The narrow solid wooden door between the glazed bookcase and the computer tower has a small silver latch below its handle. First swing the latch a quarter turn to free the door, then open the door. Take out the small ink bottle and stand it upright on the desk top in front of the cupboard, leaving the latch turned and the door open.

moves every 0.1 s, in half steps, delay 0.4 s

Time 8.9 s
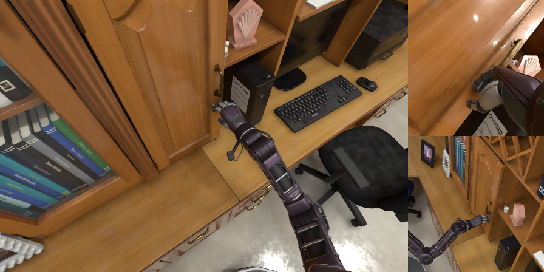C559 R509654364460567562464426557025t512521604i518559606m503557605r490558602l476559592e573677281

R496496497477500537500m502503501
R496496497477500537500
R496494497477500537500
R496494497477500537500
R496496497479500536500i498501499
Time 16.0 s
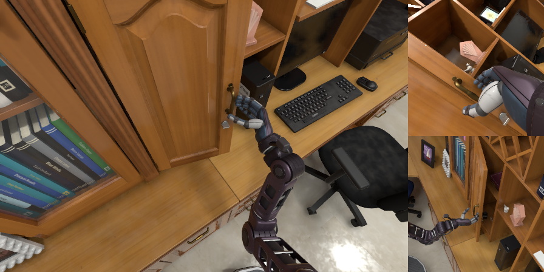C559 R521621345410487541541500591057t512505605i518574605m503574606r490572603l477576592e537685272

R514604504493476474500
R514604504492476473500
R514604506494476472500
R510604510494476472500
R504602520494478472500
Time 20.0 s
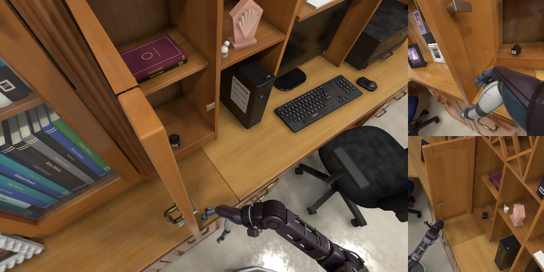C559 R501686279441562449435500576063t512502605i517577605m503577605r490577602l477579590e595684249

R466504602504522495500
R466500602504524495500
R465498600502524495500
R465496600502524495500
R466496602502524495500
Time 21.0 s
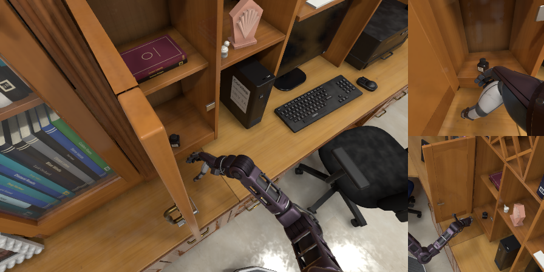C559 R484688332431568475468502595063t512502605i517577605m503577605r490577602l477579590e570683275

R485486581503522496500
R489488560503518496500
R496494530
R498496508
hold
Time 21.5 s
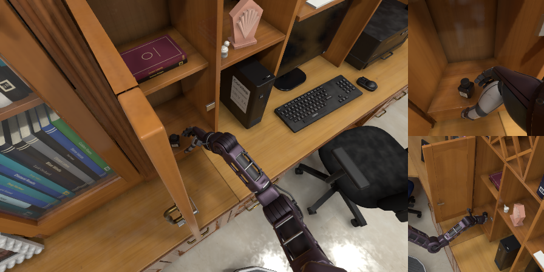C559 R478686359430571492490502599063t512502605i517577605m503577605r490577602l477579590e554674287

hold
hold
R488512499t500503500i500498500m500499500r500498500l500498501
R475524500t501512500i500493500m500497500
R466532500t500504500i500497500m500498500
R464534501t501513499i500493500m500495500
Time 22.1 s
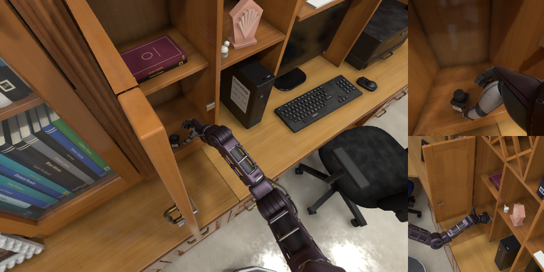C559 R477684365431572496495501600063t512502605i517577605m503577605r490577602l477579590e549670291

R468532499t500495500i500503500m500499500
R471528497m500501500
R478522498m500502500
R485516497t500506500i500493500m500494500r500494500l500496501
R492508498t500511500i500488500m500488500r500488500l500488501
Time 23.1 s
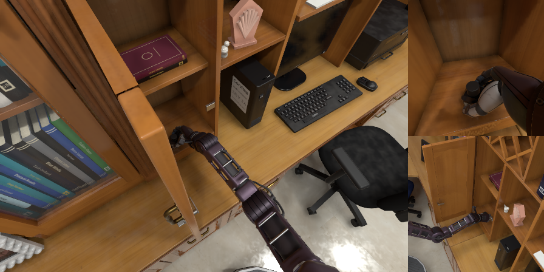C559 R465696366431572496495501600051t513508605i517571605m503572605r490573602l477574592e538669289

Rt502531490i500485496m500494498r500496499
Rt502533489i499480495m500489498l500495500
Rm500488497
R502496499t501532489
R502488499
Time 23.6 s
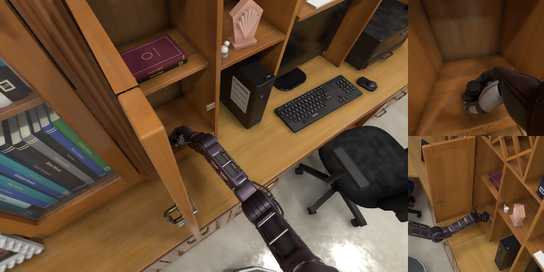C559 R465696365431572496495500600038t514514605i518564606m503565605r489564602l477564591e537669289

R501476497
R501466497
R501466497
R501478497
Rt500532489r501495499
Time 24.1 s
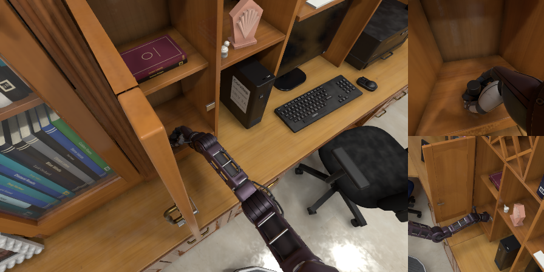C559 R465696366431572496495501600036t514516605i517564605m503564605r489564602l477559591e538669290

R501496497
hold
hold
hold
hold
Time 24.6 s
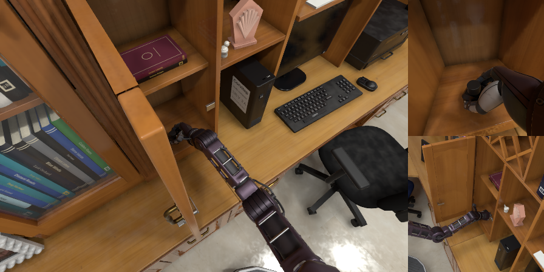C559 R465690366431572496496501600036t514516605i516564605m503564605r489564602l477559591e538669290

R504496498
hold
Rt499532489i501480495
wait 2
R515498481502504499500
R534498461502508499500
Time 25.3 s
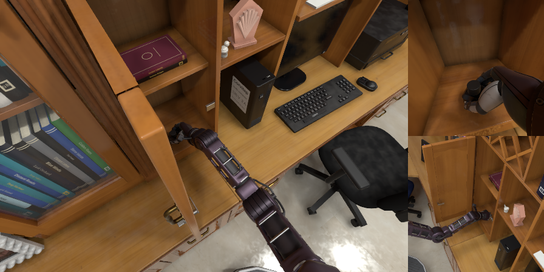C559 R465690366431572496495501600036t514516605i516564605m503564605r489564602l477559591e538669290

R553498442500512500500
R565498431500514500500
R570502424500516500500
R570508424500516500500t502533488r500495499
R567524425500518500500
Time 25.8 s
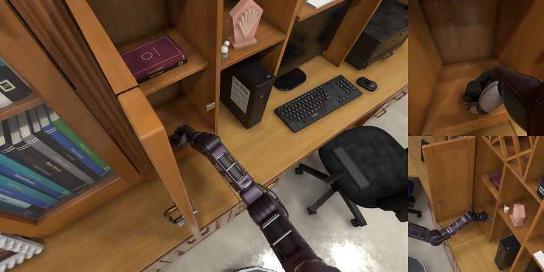C559 R468690362431572499498500600036t512515605i518564605m503564605r490564602l477559591e542672288

R561540428500518500500
R555556434498518501500
R549566439498516501500
R537566451500514500500t503533489i499481495
R527558465500510500500
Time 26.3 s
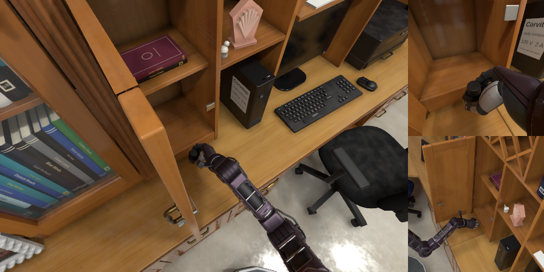C559 R487693343432572510514499599036t512515604i518563605m503564605r489565602l477559591e557687272

R514546479500506500500e520506473
R506536490e524498498
R501526497e516496505
R499516498e505498502
R499508498
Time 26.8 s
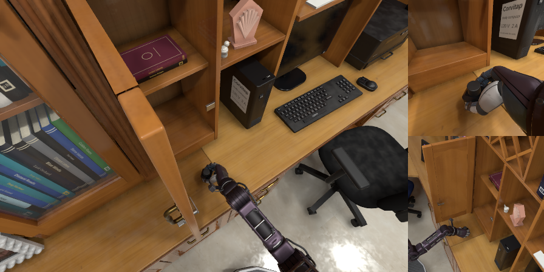C559 R498709331433572518526500597036t512515604i517564605m503564605r489564602l477559591e564695251

hold
hold
hold
hold
R497500499
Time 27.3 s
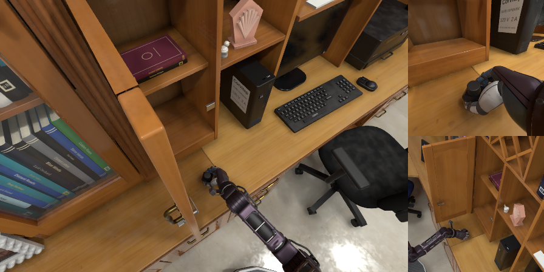C559 R498714331433572519527500596036t512515604i517564605m503564605r489564602l477559591e567695251

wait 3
R497502499t501517496i500490498m501495499r500498500
Rt499500500i500499500m500499500r500500501
Rt500498500i500502500m500502500r500502500l500502500
Rt500496500i500504500m499504500r500504500l500505500
R499500498t500491500i500510500m500510500r500509499l500514500
Rm500508500r500506500
Rt500496500i500503500m501503500l500508500
Rt500501500
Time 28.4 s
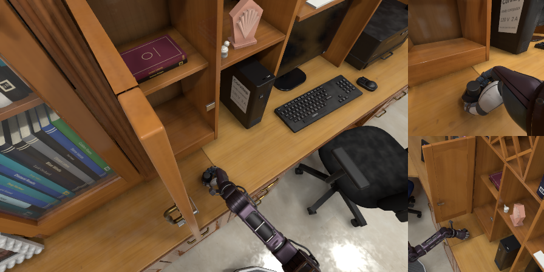C559 R498714331433572519527500596041t513512605i517565605m503565605r489565602l477560591e567695251

R505492497t500497500i500503500m500504500r500505500l500506499
R517482493501500502500
R534466491501500506500
R549450490503500510500
R562436496505500513500
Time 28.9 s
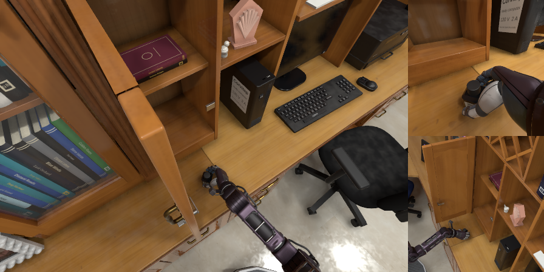C559 R498714331433572519527500596054t513506605i517572605m504572605r489572602l477573592e567695251

R573430504505500518500
R568436509505500518500
R554448507505500513500e558472503
R532466505502500508500
R513484502
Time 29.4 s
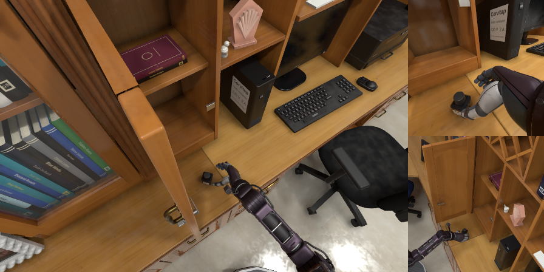C559 R508704329429567520527500596062t512502605i517576606m503577605r489577602l477579590e577693249

hold
hold
hold
hold
hold
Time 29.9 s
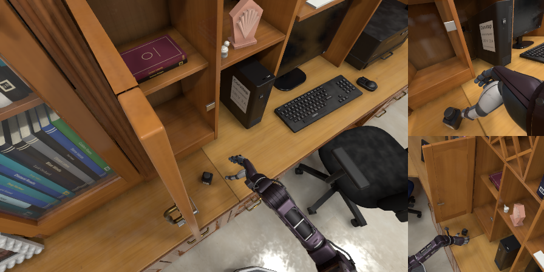C559 R520693332422559521527500596062t512502605i517576606m503577605r489577602l477579590e589687249

hold
hold
hold
hold
hold
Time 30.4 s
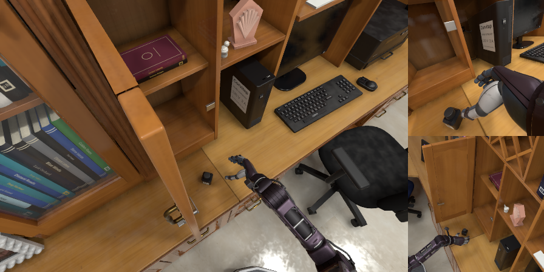C559 R520693332422559521527500596062t512502605i517576606m503577605r489577602l477579590e589687249

hold
hold
hold
hold
hold
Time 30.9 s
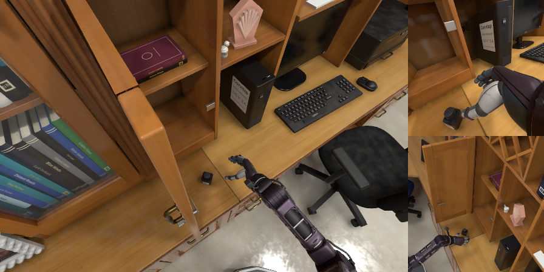C559 R520693332422559521527500596062t512502605i517576606m503577605r489577602l477579590e589687249

done
